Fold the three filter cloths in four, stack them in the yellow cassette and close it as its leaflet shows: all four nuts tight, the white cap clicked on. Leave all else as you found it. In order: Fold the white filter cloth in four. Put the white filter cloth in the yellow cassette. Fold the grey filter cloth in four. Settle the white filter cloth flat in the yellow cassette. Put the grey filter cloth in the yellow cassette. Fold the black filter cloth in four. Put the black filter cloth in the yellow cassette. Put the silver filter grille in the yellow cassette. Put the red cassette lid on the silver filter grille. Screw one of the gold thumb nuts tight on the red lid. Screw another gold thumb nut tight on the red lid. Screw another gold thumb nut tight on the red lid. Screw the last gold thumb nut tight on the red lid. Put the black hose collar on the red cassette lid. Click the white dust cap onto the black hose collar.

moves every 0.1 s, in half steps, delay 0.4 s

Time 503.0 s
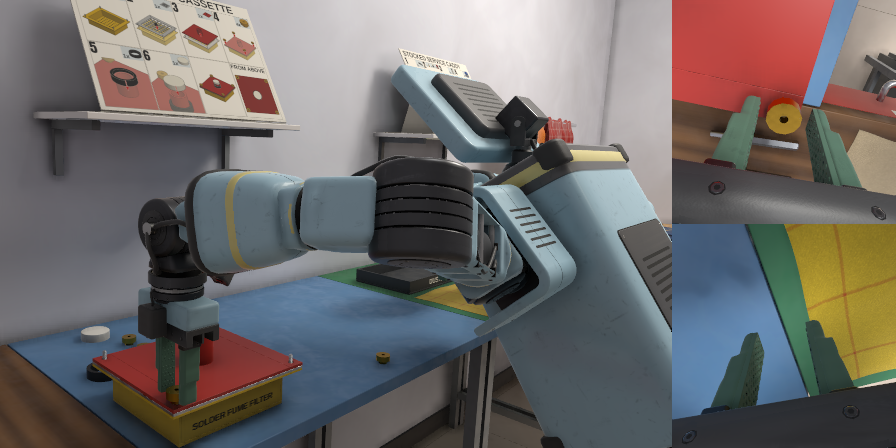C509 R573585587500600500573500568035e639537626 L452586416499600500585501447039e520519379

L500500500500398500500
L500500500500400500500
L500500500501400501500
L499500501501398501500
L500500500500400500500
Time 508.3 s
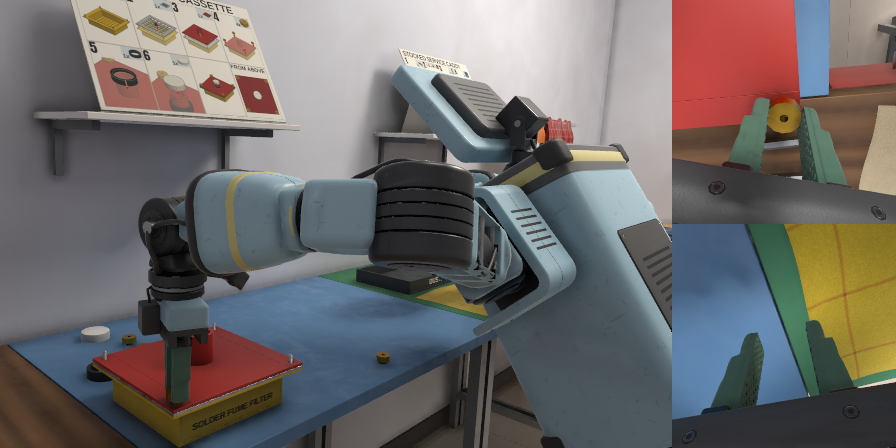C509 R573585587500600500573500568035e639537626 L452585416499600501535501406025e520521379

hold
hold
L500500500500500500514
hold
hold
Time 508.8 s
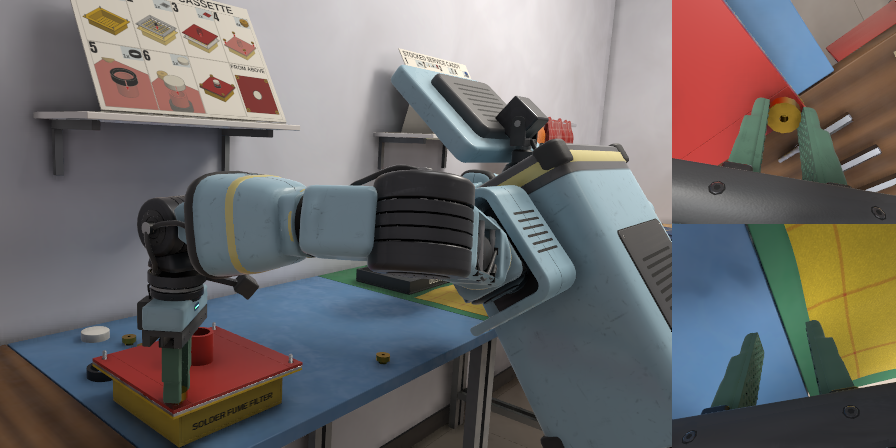C509 R573585587500600500573500568035e639537626 L452585416500600501496501400025e520522378

hold
hold
L500500500500484500500
L500500500500446500500
L500500500500414500500
L500500500500402500500
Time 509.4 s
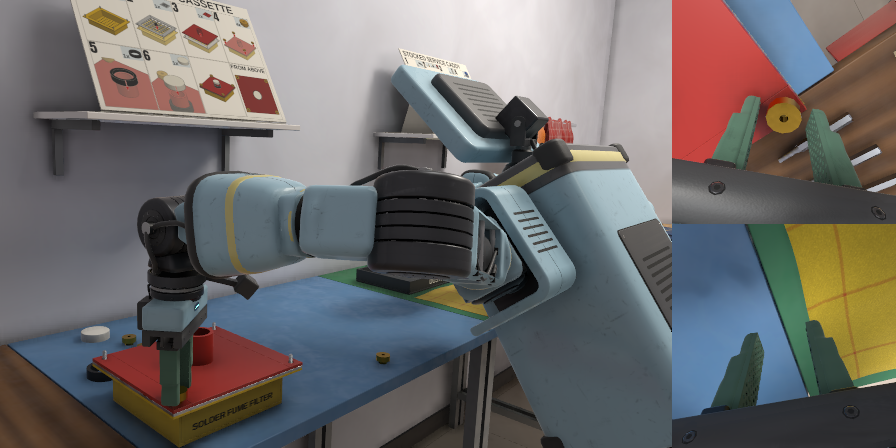C509 R573585587500600500573500568035e639537626 L452585416500600501496501400039e520522378

L500500500501400501500
L500500500500400500500
L500498500500398500500
L500500500500398500500
L500500500500398500500
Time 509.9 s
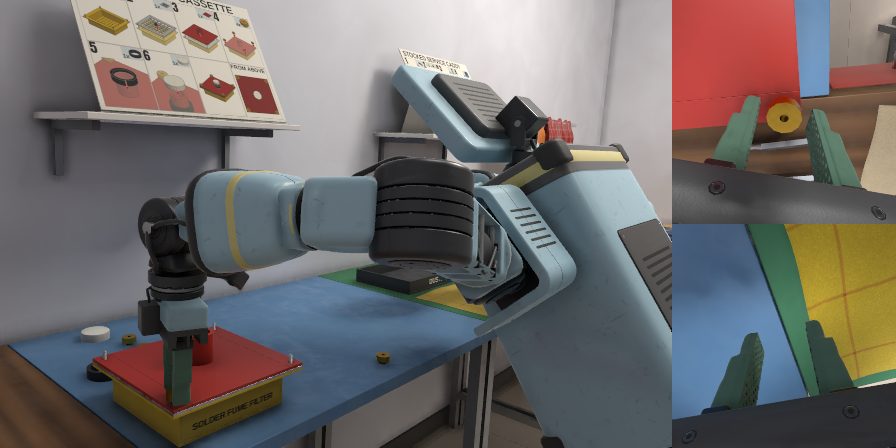C509 R573585587500600500573500568035e639537626 L452586416499600501563501422039e520519379

L500500500501400501500
L500498500501400501500
L500500500500400500500
L500500500500398500500
L500500500500398500500
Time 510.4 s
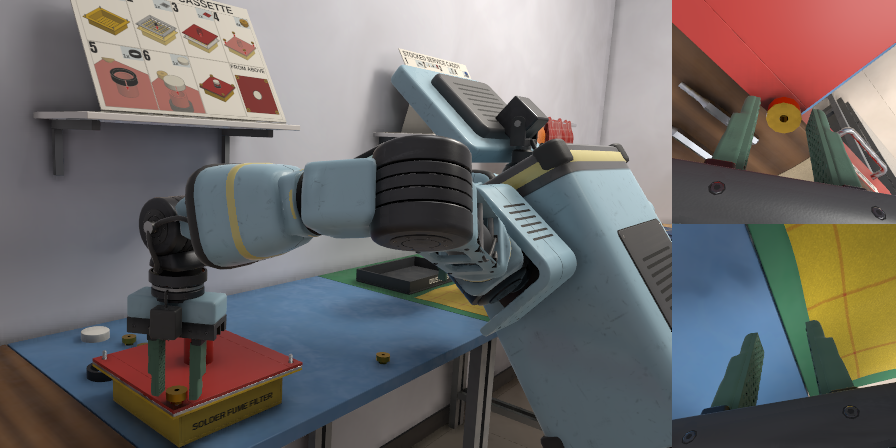C509 R573585587500600500573500568035e639537626 L452586416499600500600501505039e520514381

L500498500501400501500
L500500500501400501500
L500500500501400501500
L500500500500422500500
L500500500500462500500
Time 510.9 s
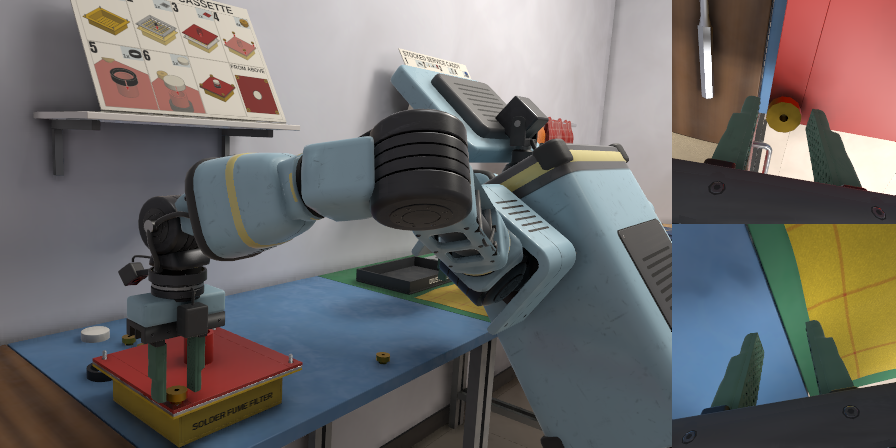C509 R573585587500600500573500568035e639537626 L452585416500600499555501583039e520509385

L500500500500490500500
hold
hold
hold
L500500500500500500496
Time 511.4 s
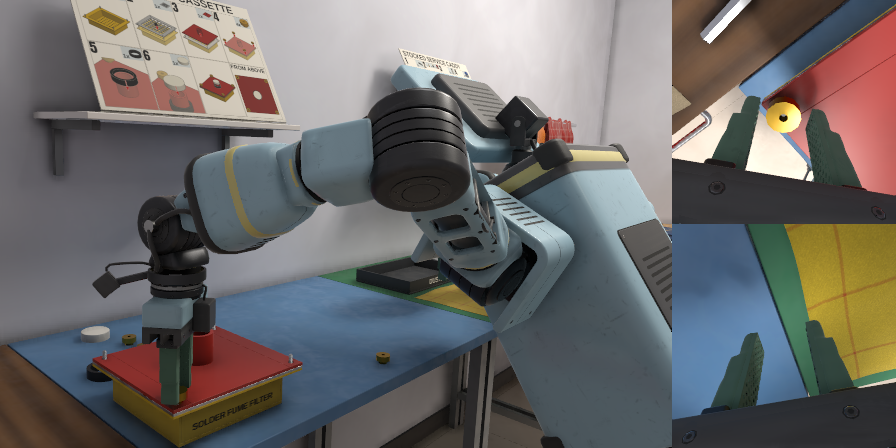C509 R573585587500600500573500568035e639537626 L452586416500600499504501600039e519505387

hold
L500500500500500500496
L500500500500500500496
hold
L500500500500500500496
hold
L500500500500500500496
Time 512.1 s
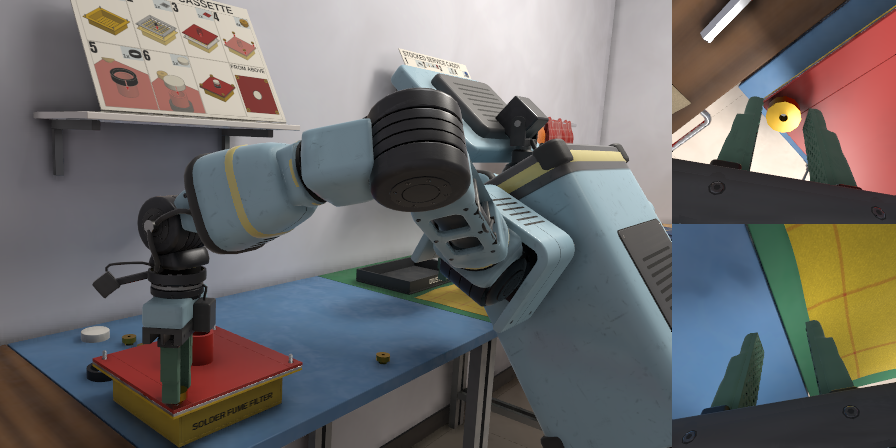C509 R573585587500600500573500568035e639537626 L452585416500600499504501600031e519505387

hold
L500500500500500500496
hold
hold
hold
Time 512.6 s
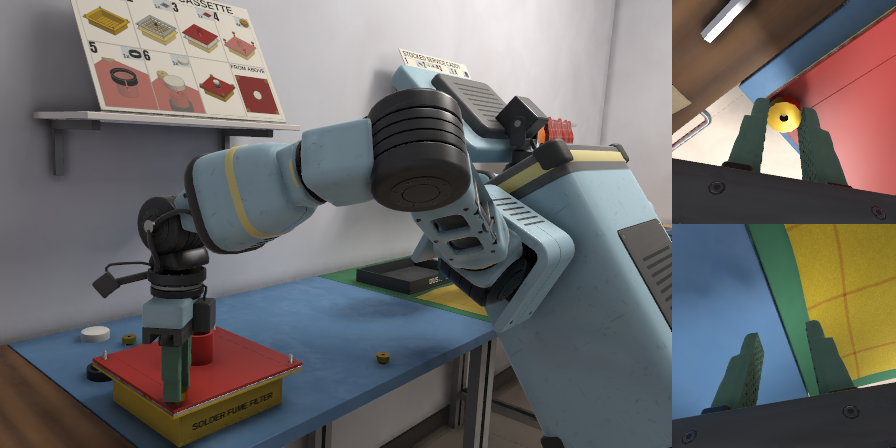C509 R573585587500600500573500568035e639537626 L452585416500600499504501600025e519505387

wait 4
L500500500500518500500
L500500500500550500500
L500500500500572500500
L500500500500580500500
L500500500499580499500
L500500500499580499500
L500500500499580499500
L499500499500580500500
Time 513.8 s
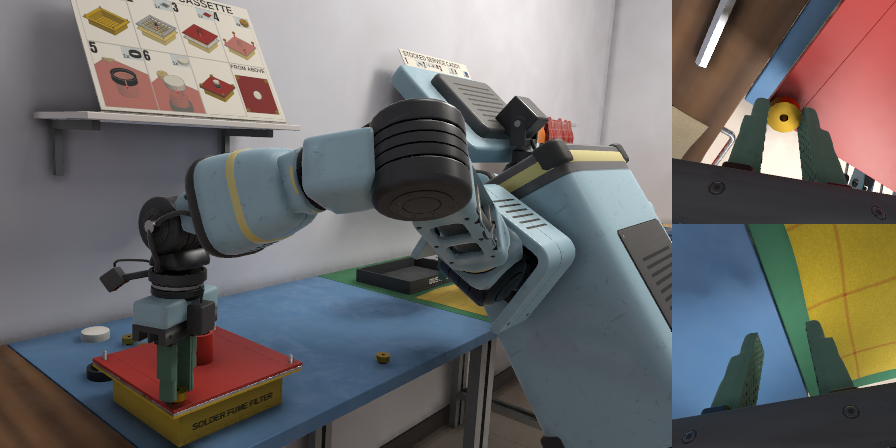C509 R573585587500600500573500568035e639537626 L452585416499600499548501588025e520509385

L499500499500580500500
L500500500500580500500
L500500500500580500500
L500500500499582499500
L500500500499582499500
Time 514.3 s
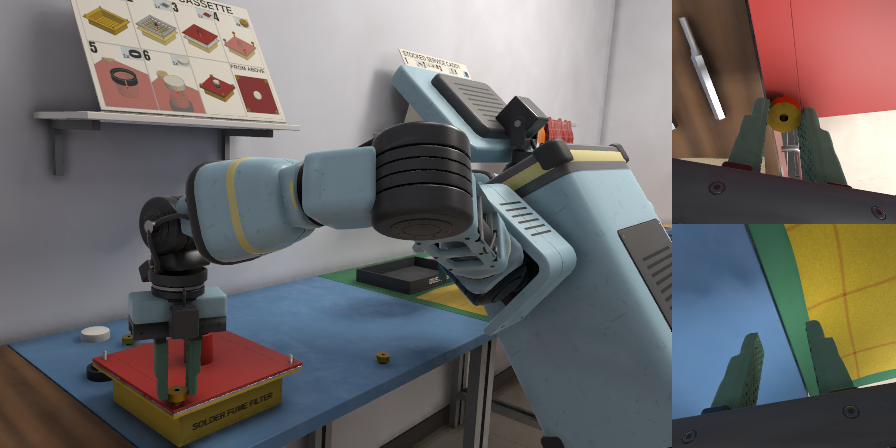C509 R573585587500600500573500568035e639537626 L452585416499600500595501532025e520513382

L500500500500580500500
L500502500500580500500
L500502500500580500500
L500502500500580500500
L500500500500580500500
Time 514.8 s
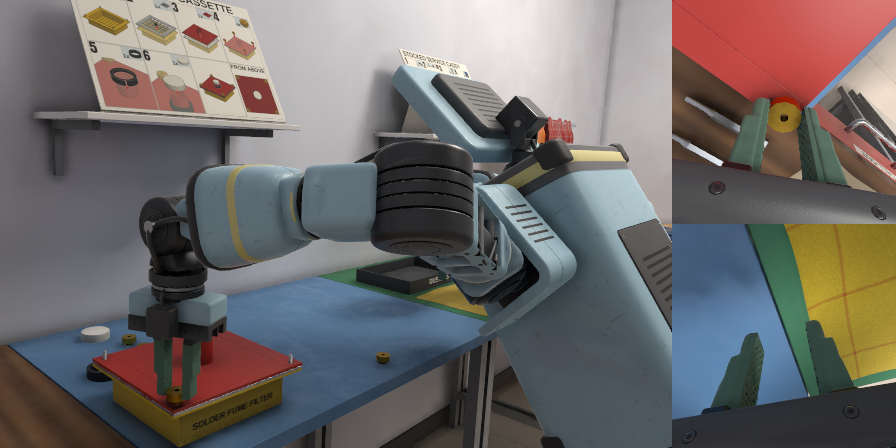C509 R573585587500600500573500568035e639537626 L452585416499600500591501458025e520517380

L501500499500582500500
L501500499500582500500
L501500499500582500500
L500500500500562500500
L501500501500530500500
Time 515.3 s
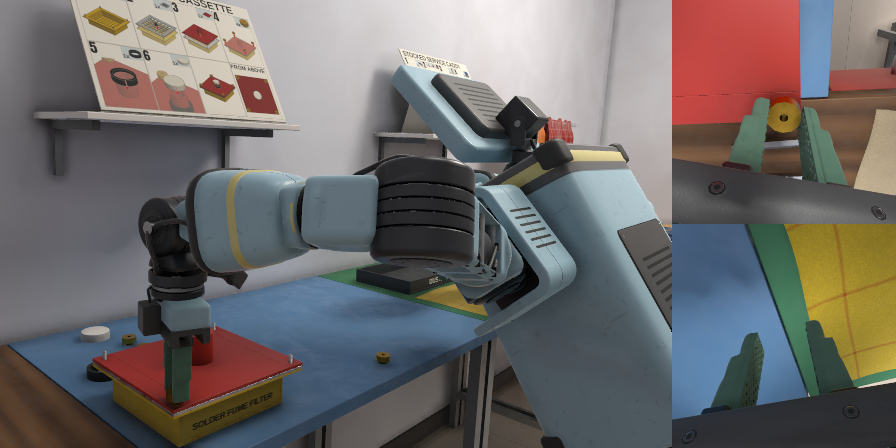C509 R573585587500600500573500568035e639537626 L452585416499600501539501408025e520520379

hold
hold
L500500500500500500514
hold
hold
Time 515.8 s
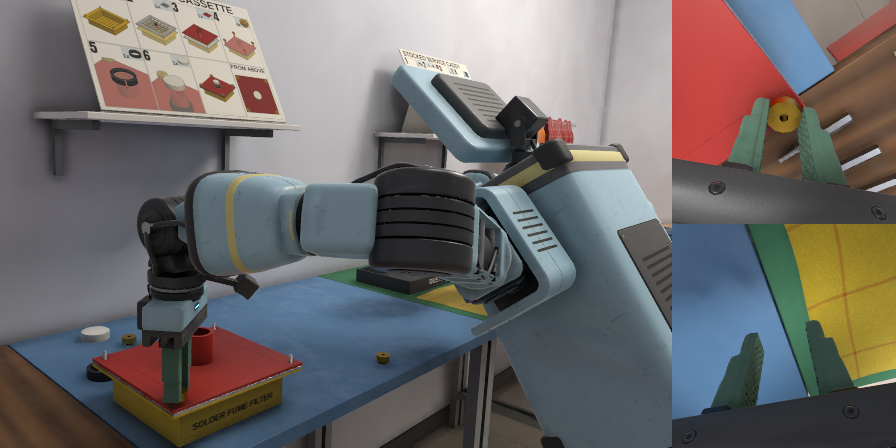C509 R573585587500600500573500568035e639537626 L452585416499600502495502400025e520522378

hold
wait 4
L500500500500478500500
L500500500500438500500
L500500500500410500500
L500498500500400500500
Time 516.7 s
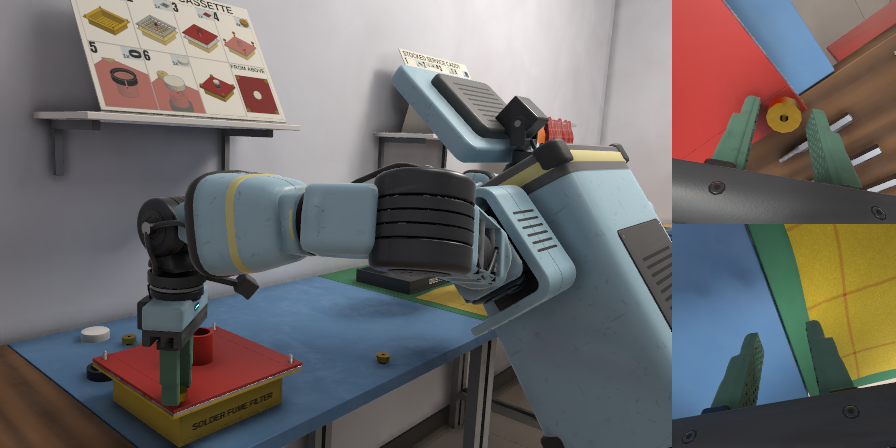C509 R573585587500600500573500568035e639537626 L452585416499600502496502400039e520522378

L500498500500400500500
L500500500501400501500
L500500500501400501500
L500500500500398500500
L499500499500398500500
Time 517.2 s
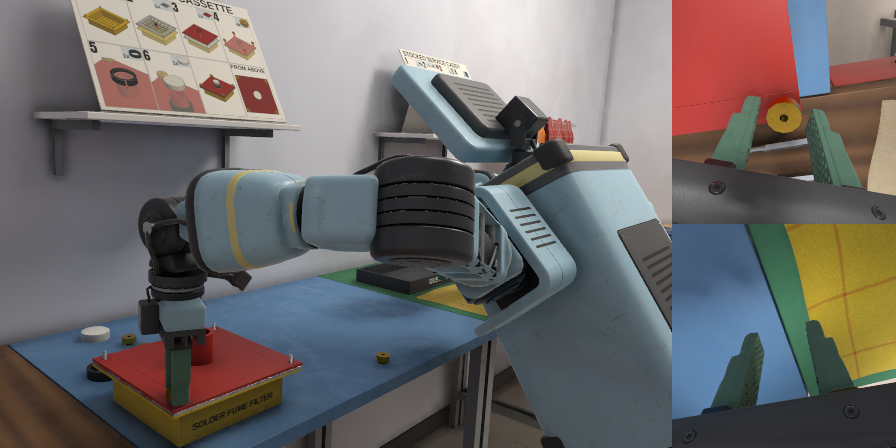C509 R573585587500600500573500568035e639537626 L452585416499600501559501419039e521518380

L499500499500400500500
L500500500500398500500
L501500501500400500500
L500498500501400501500
L500500500501398501500
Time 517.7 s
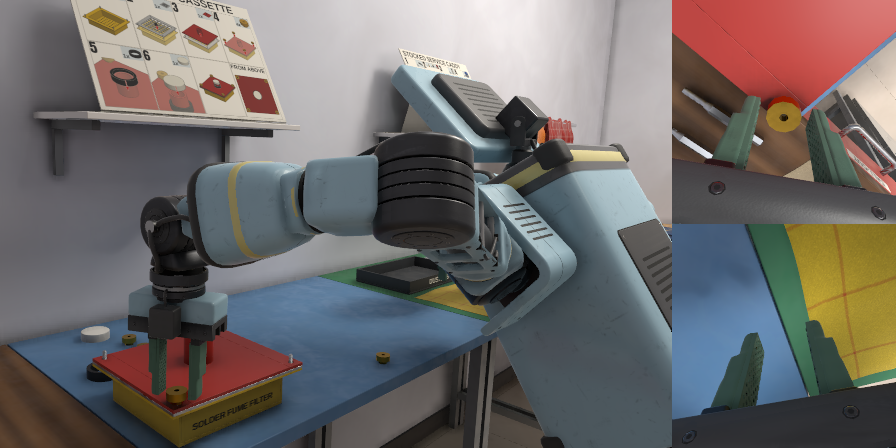C509 R573585587500600500573500568035e639537626 L452585416498600499600502499039e520513382

L500500500500398500500
L500500500500400500500
L500500500501402501500
L500500500501428501500
L501498499500468500500
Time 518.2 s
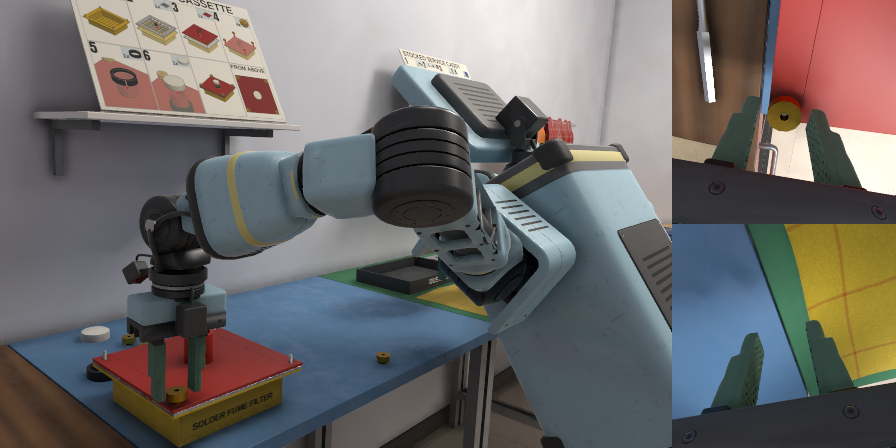C509 R573585587500600500573500568035e639537626 L452585416499600498560502580039e519507386

L500500500
hold
hold
hold
L500500500500500500496
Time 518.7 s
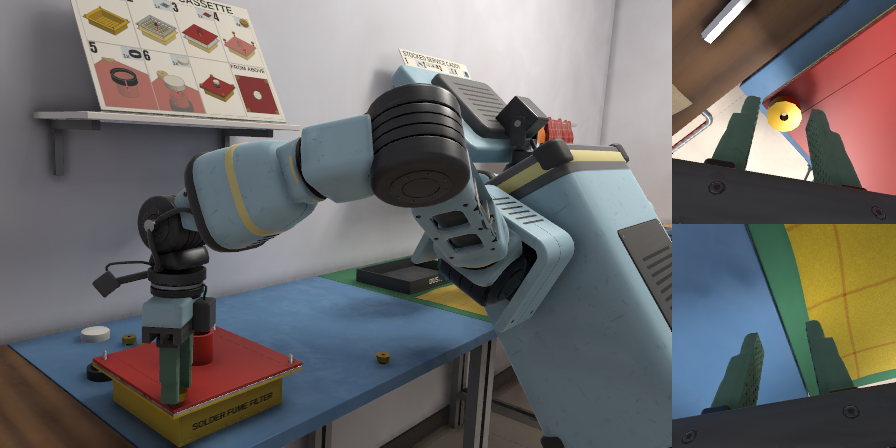C509 R573585587500600500573500568035e639537626 L452585416500600498504502600039e519504388

hold
L500500500500500500496
hold
L500500500500500500496
hold
L500500500500500500496
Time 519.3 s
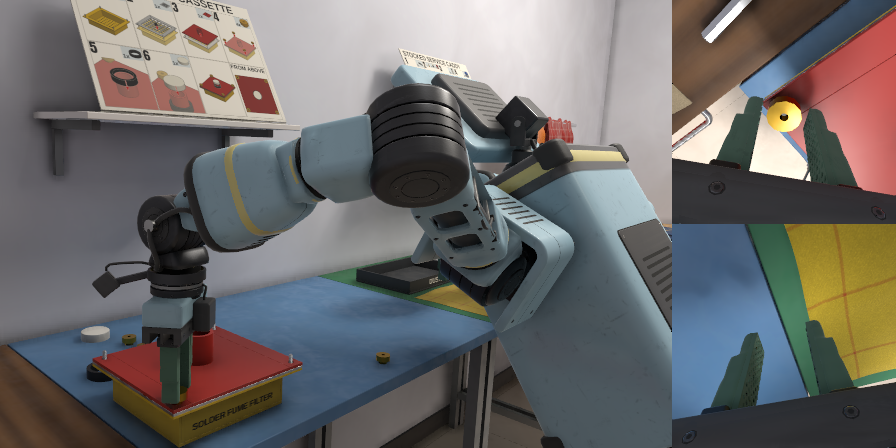C509 R573585587500600500573500568035e639537626 L452585416500600498504502600031e519504388

hold
L500500500500500500496
hold
hold
hold
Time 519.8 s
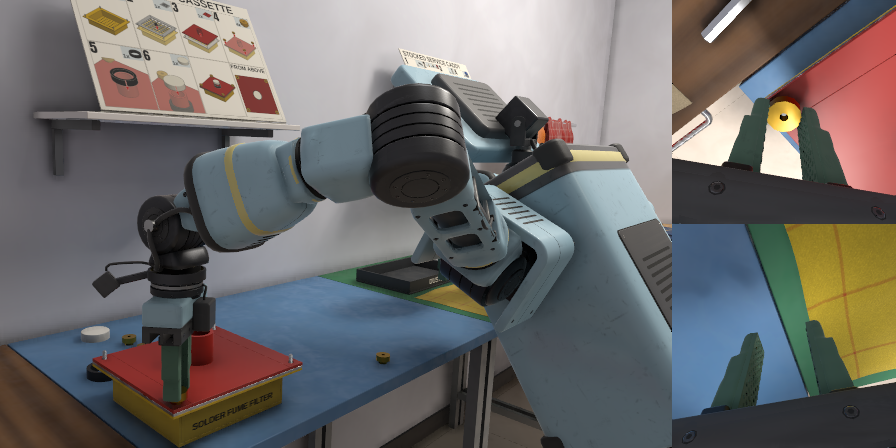C509 R573585587500600500573500568035e639537626 L452585416500600498504502600025e519504388

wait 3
L500500500500510500500
L500500500500540500500
L500500500500568500500
L500500500500578500500
L500500500500580500500
L500500500499580499500
L500500500499582499500
L500500500500580500500
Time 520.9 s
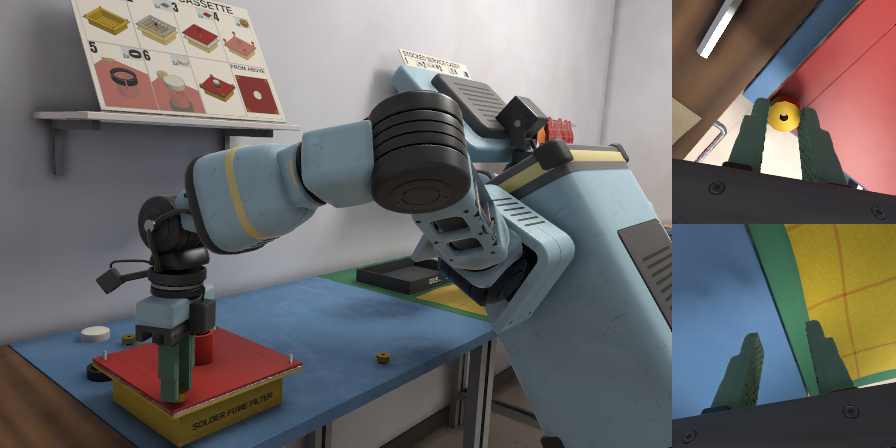C509 R573585587500600500573500568035e639537626 L452585416500600499538501593025e520507386

L500500500500580500500
L500500500500580500500
L500500500500582500500
L500500500500582500500
L500502500499580499500
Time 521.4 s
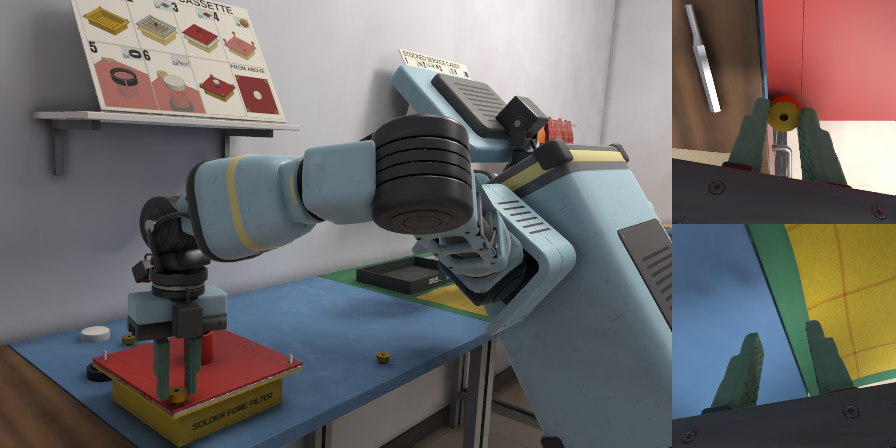C509 R573585587500600500573500568035e639537626 L452585416499600499590501543025e520512382

L500502500499580499500
L500502500500580500500
L501500499500582500500
L501500499500582500500
L501500499500580500500
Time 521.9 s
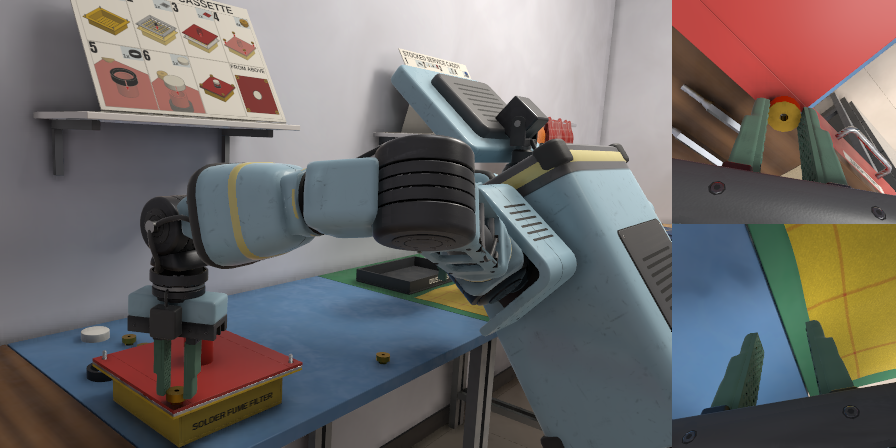C509 R573585587500600500573500568035e639537626 L452585416499600500595501470025e521516380

L500500500500580500500
L500500500500580500500
L500500500500580500500
L501500501500572500500
L501500501500542500500
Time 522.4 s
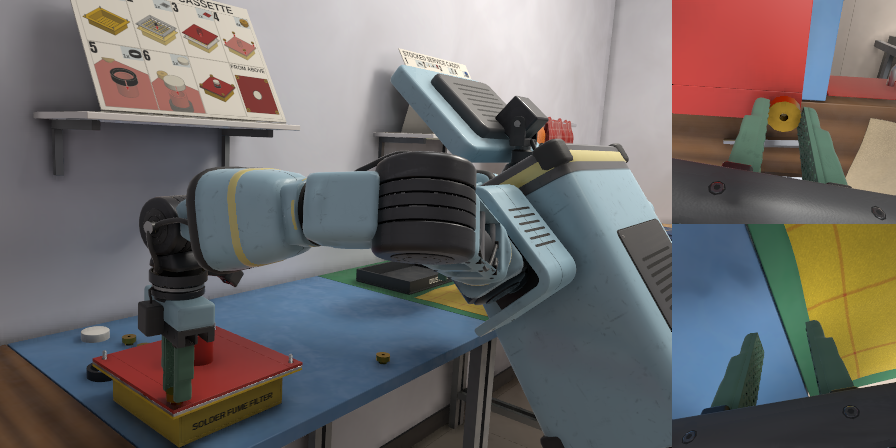C509 R573585587500600500573500568035e639537626 L452585416499600501549502413025e521520379

hold
hold
L500500500500500500514
hold
hold
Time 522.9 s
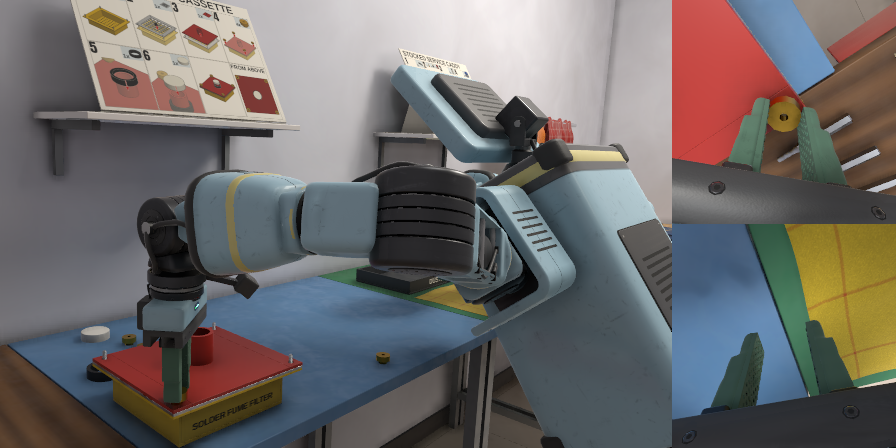C509 R573585586500600500573500568035e639537626 L452585416499600502495502400025e521522378

hold
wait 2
L500500500497500500500
L500500500496500498500
hold
hold
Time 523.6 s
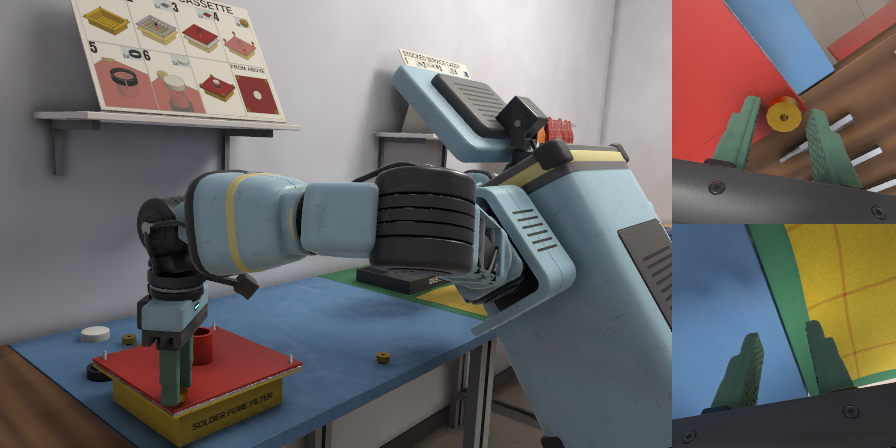C509 R573585587500600500573500568035e639537626 L452585416499600502495502400039e520522378

hold
L501500499500478500500
L501500499500438500500
L500498500500410500500
L499498501500400500500
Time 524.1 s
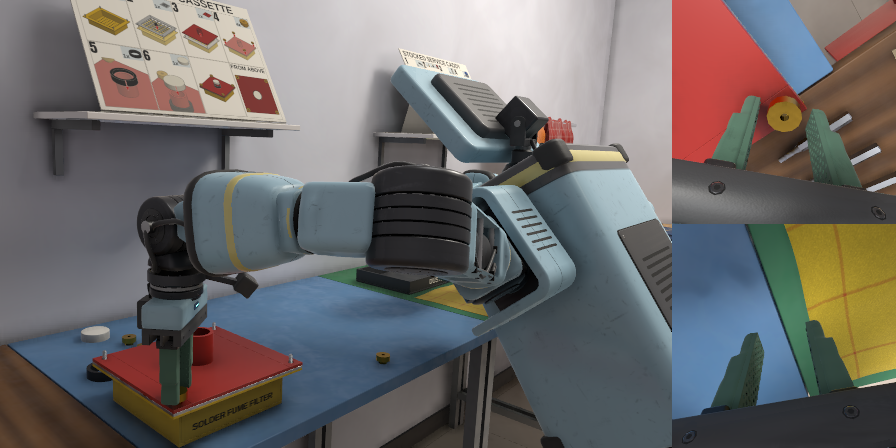C509 R573585587500600500573500568035e639537626 L452585416500600500495500400039e520522379

L499500501501398501500
L500500500500398500500
L501500499500398500500
L500500500500398500500
L500500500500400500500
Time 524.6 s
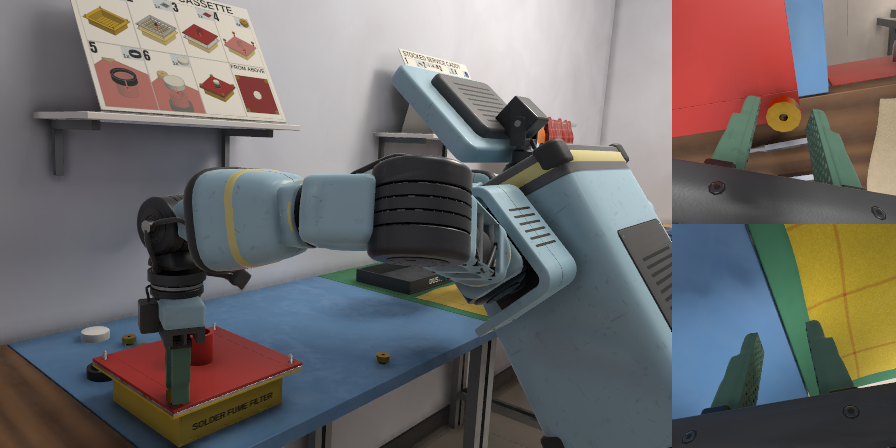C509 R573585587500600500573500568035e639537626 L452585416500600500558500418039e520518380

L500500500500400500500
L500500500500400500500
L500498500501400501500
L500498500501398501500
L500500500500398500500
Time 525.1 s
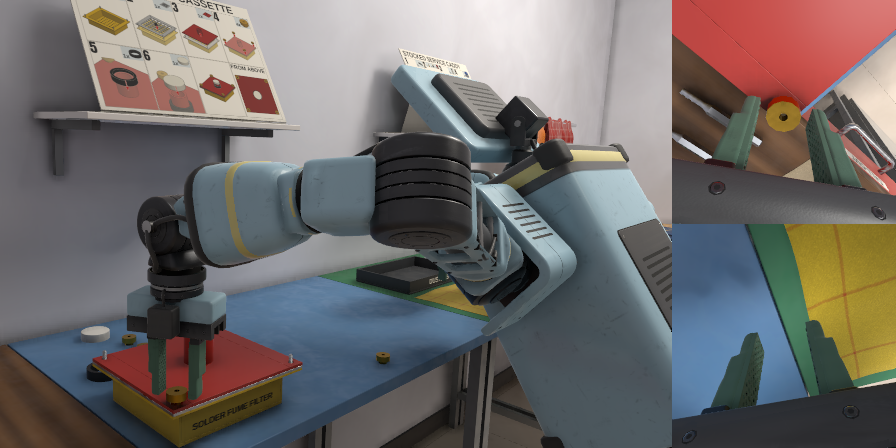C509 R573585587500600500573500568035e639537626 L452585416500600500600500499039e520513382

L499500501500398500500
L497500500500400500500
L500500500501402501500
L501500499501430501500
L500500500500468500500
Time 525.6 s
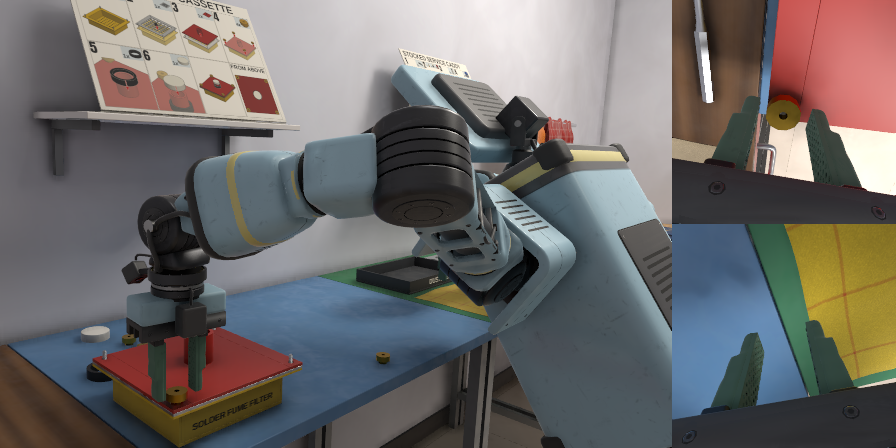C509 R573585587500600500573500568035e639537626 L452585416500600500560500580039e520507386

hold
L500500500
hold
hold
hold
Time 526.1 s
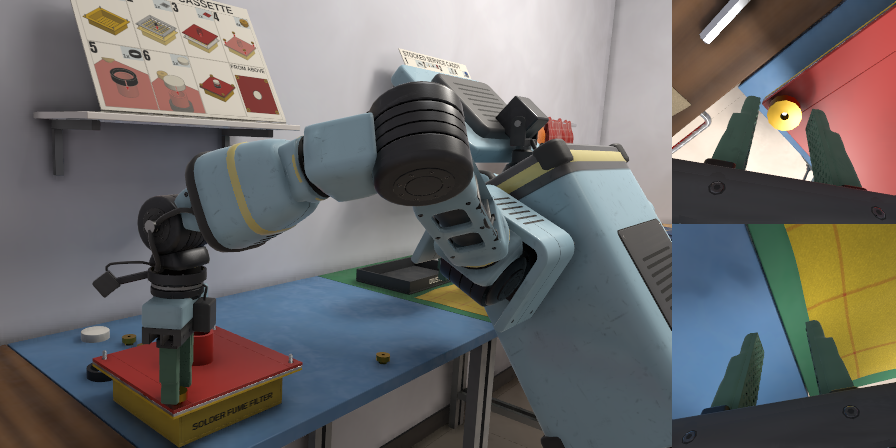C509 R573585587500600500573500568035e639537626 L452585416500600500504500600039e519504388

L500500500500500500496
hold
L500500500500500500496
hold
L500500500500500500496
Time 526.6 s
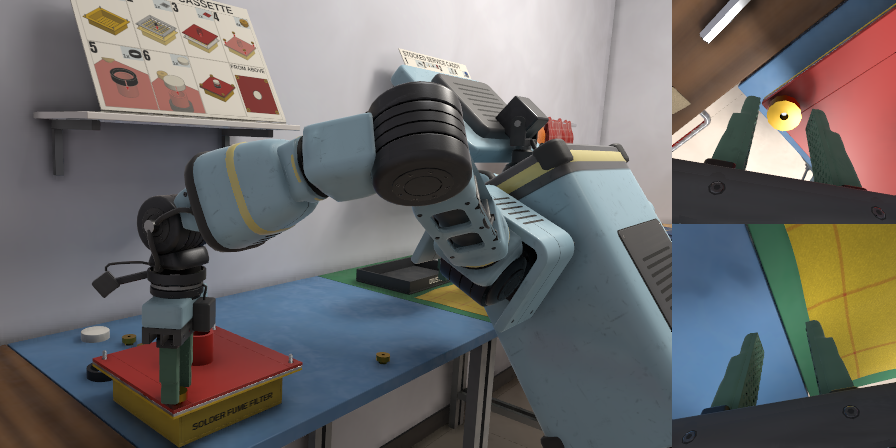C509 R573585587500600500573500568035e639537626 L452585416500600500505500600034e520504388

hold
L500500500500500500496
hold
L500500500500500500496
hold
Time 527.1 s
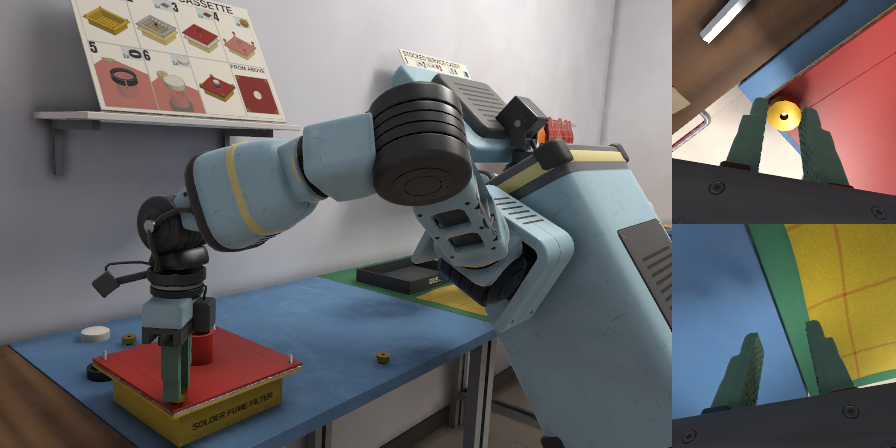C509 R573585587500600500573500568035e639537626 L452585416500600500505500600026e520504388

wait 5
L500500500500510500500
L500500500500540500500
L500500500500568500500
L500500500500578500500
L500500500500580500500
L500500500500582500500
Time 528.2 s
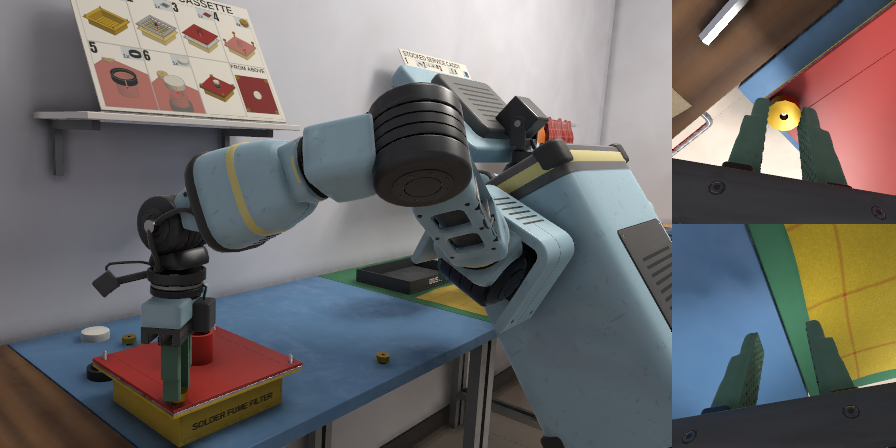C509 R573585587500600500573500568035e639537626 L452585416500600500517500599025e520505387

L500500500499580499500
L500502500499580499500
L500502500500580500500
L500502500500582500500
L500500500500580500500
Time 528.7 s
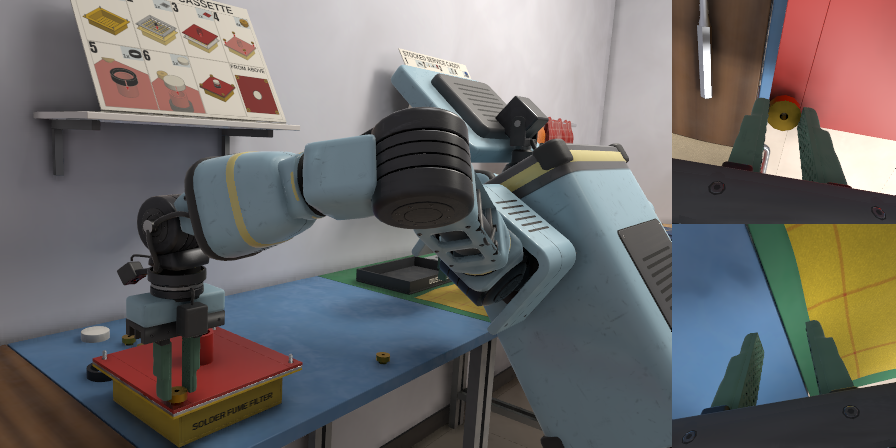C509 R573585587500600500573500568035e639537626 L452585416500600500579500561025e520511384

L500500500500580500500
L500500500500580500500
L500500500500580500500
L500500500500580500500
L500500500500582500500
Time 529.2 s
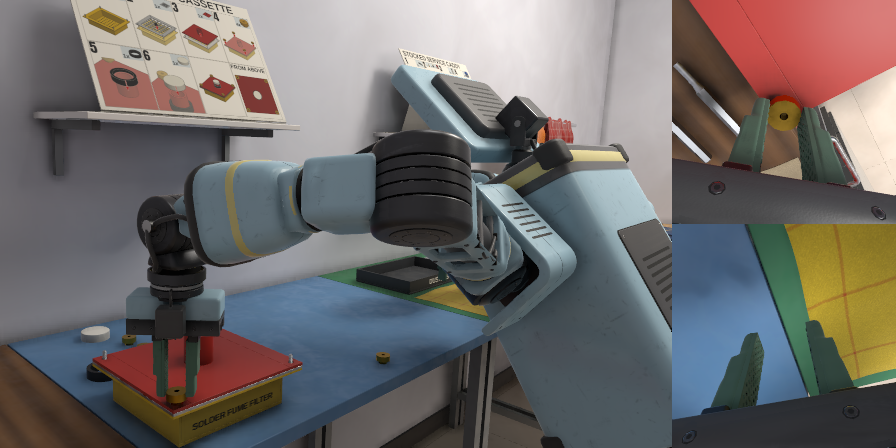C509 R573585587500600500573500568035e639537626 L452585416500600500600500491025e520515381

L500500500500582500500
L500500500500580500500
L501500499499580499500
L501500499497580500500
L503500500499580501500
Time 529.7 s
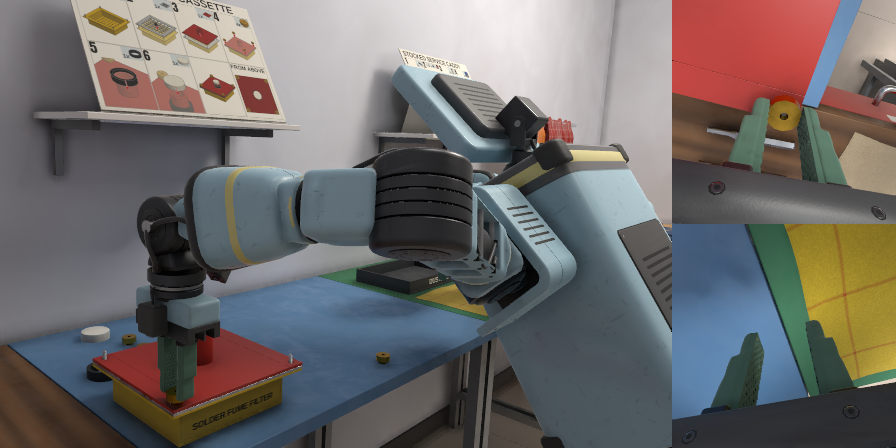C509 R573585587500600500573500568035e639537626 L452585416500600501567500426025e520519380

L501500501500572500500
L501500501499542499500
hold
hold
L500500500500500500514
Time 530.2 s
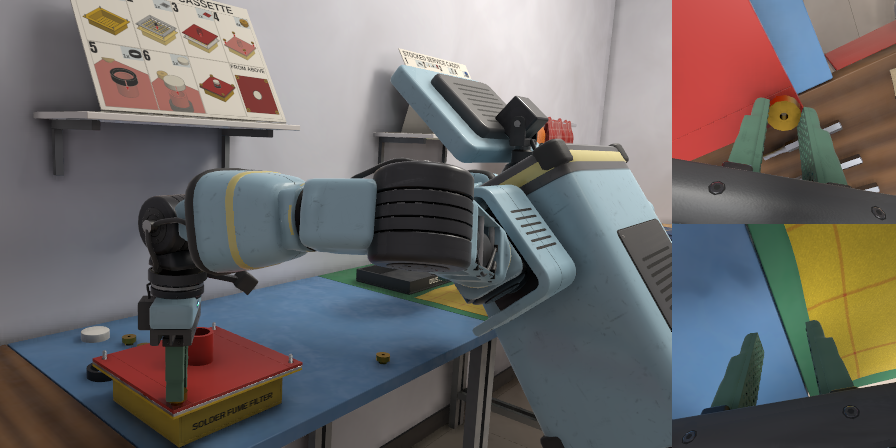C509 R573585587500600500573500568035e639537626 L452585416499600500501500400025e520521379

hold
hold
hold
hold
L500500500500488500500
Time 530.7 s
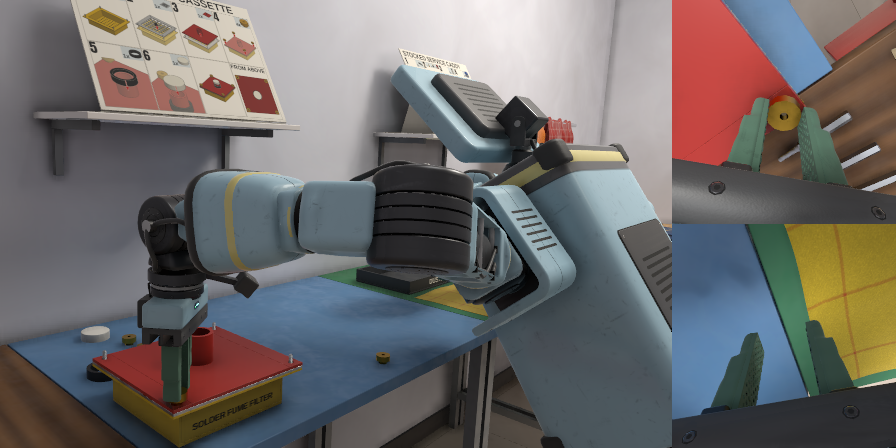C509 R573585587500600500573500568035e639537626 L452585416500600500495500400039e520521379

L500500500500450500500
L500500500500416500500
L500498500500402500500
L500498500501398501500
L501500499500398500500
L501500499500400500500
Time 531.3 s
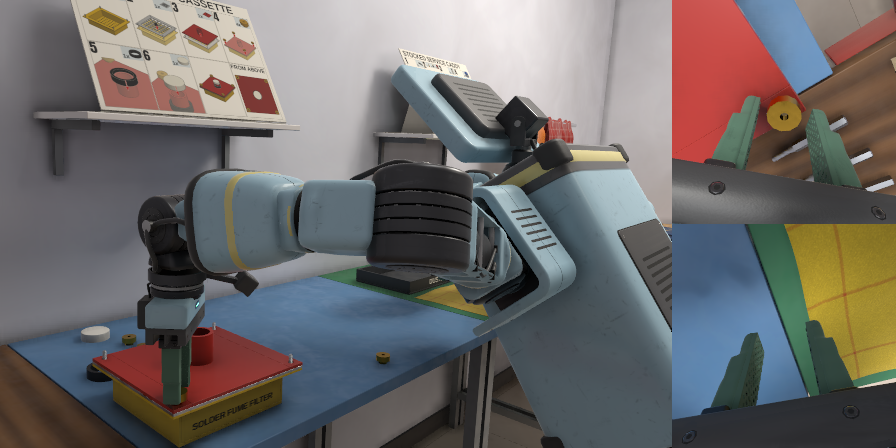C509 R573585587500600500573500568035e639537626 L452585416500600500519500402039e520520379

L500500500500400500500
L500500500500400500500
L499500501501400501500
L499500501501398501500
L500500500500398500500
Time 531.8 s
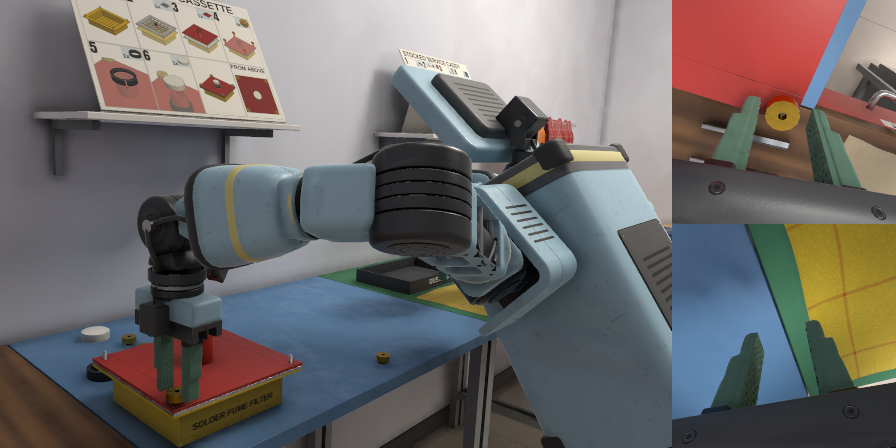C509 R573585587500600500573500568035e639537626 L452585416500600500590500457039e520515381

L500498500500398500500
L500498500500400500500
L500500500500400500500
L499500499501400501500
L500500500501400501500
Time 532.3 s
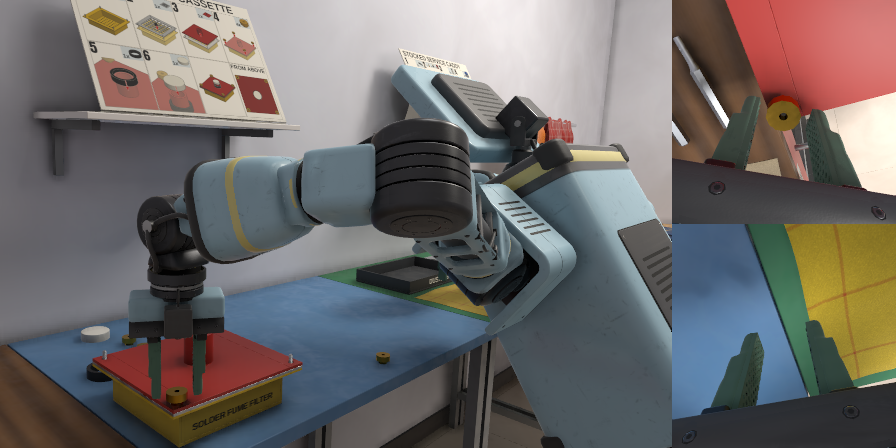C509 R573585587500600500573500568035e639537626 L452585416500600500588500547039e520510384

L500500500500418500500
L500500500500456500500
L500500500
hold
hold
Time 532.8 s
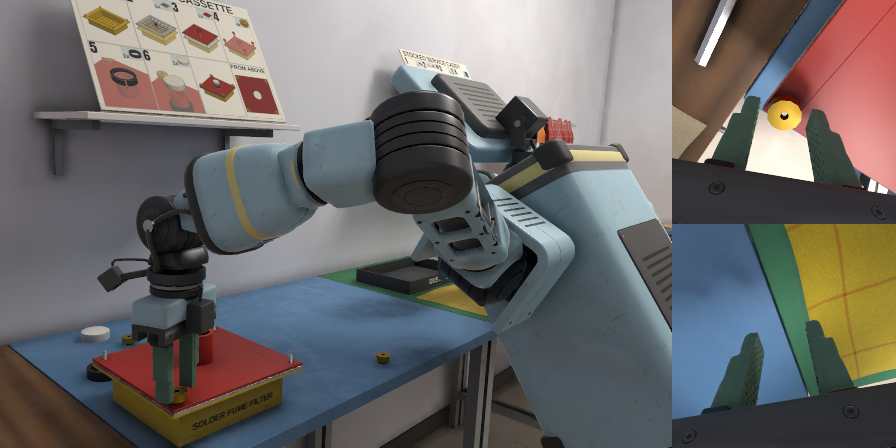C509 R573585587500600500573500568035e639537626 L452585416500600500516500599039e519504388

hold
L500500500500500500496
hold
L500500500500500500496
hold
L500500500500500500496
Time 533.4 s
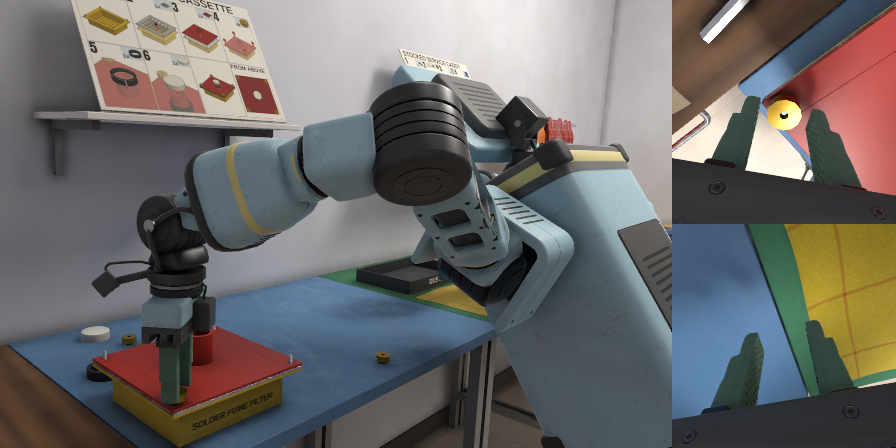C509 R573585587500600500573500568035e639537626 L452585416500600500505500600039e520504388

hold
L500500500500500500496
hold
L500500500500500500496
hold
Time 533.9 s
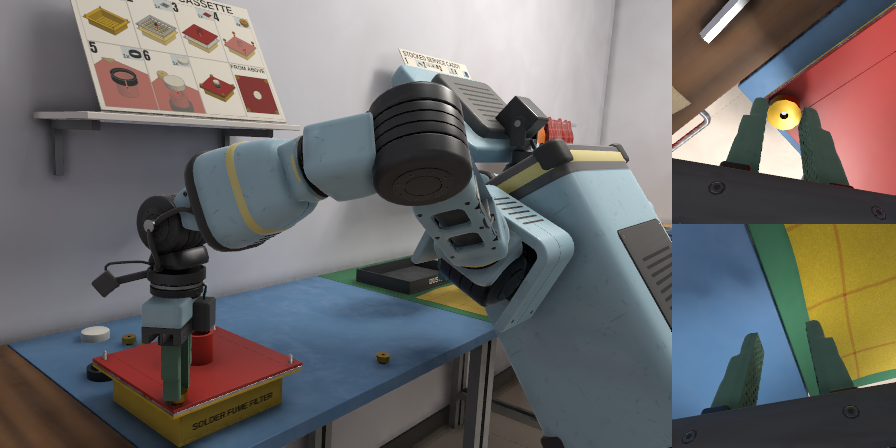C509 R573585587500600500573500568035e639537626 L452585416500600500505500600027e520504388

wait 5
L500500500500516500500
L500500500500546500500
L500500500500570500500
L500500500500580500500
L500500500500580500500
L500500500499580499500
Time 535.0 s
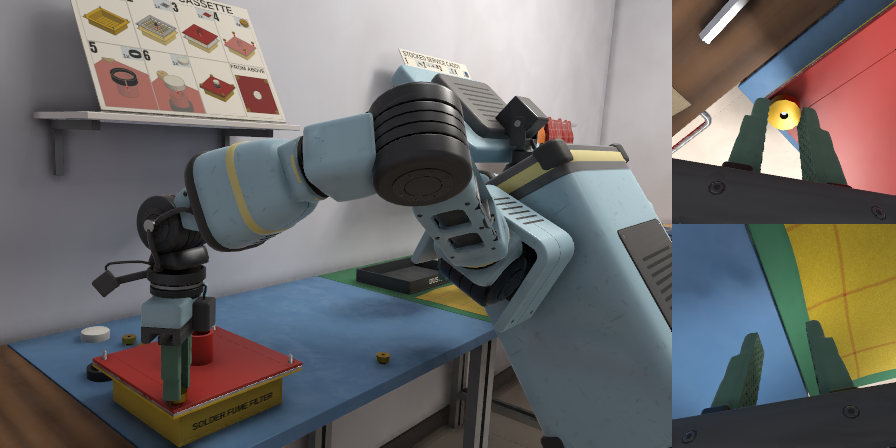C509 R573585587500600500573500568035e639537626 L452585416500600500514500599025e520505387

L500500500499580499500
L500500500500580500500
L500502500500580500500
L500502500500580500500
L500502500500580500500
